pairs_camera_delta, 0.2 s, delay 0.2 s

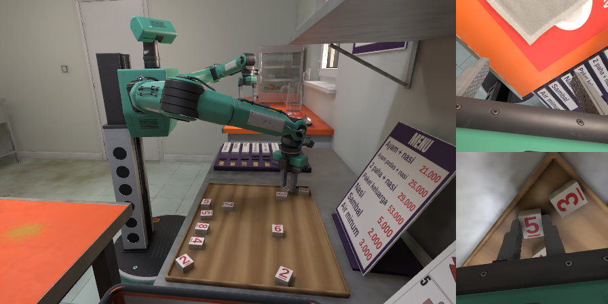R 210 121 880, 1 95 32, 68 23 -70, 27. L 112 -313 1467, 1 95 31, 58 25 -78, 110. Base. Camera 424, -2 -95 -32

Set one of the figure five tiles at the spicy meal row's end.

R: position x=+0 y=-14 z=-4 rotation rx=+0.0 ry=+0.0 rz=-0.1 grip=-27 | L: position x=+0 y=+0 z=+0 | base forward=+0 left=+0 turn_left=+0.0
